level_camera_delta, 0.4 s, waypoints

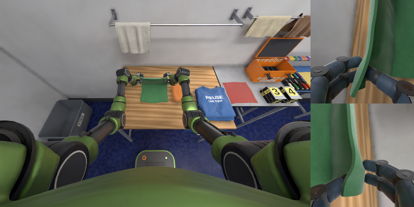R 92 705 676, -47 49 73, 0 -83 56, 0, tips 0 -7 141, 12 8 144, -12 9 144. L -124 706 676, 47 49 74, 1 83 -56, 0, tips 0 4 140, 12 -8 144, -12 -6 144. Base. Head 0 60. Camera 1681, 0 87 50, 100 0 0

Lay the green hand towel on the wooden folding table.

R505585400470500500500t500524485i500482491m500480490 L502585401470500501500t500478487i500520490m500519490 B500500500
